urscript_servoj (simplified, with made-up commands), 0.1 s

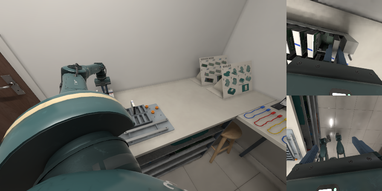R joints 114 37 -90 107 -68 98 -108, 398 -124 313, 0 0 -100, 0 -100 0, 110. L joints 61 91 -83 38 -73 77 20, 218 792 96, 0 1 -100, 97 -26 0, 14. Torso joints 395. Base. Head 54 36. Camera 81 71 539, 48 65 -59, 81 -59 0
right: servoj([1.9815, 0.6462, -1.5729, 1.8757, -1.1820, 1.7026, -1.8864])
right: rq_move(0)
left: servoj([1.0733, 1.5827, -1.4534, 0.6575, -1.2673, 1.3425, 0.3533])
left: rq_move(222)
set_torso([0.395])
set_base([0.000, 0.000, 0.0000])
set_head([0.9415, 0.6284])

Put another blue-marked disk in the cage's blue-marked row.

right: servoj([1.9817, 0.6453, -1.5728, 1.8749, -1.1817, 1.7030, -1.8863])
left: servoj([1.0703, 1.5793, -1.4565, 0.6490, -1.2612, 1.3404, 0.3471])
left: rq_move(187)
set_head([0.9395, 0.6285])
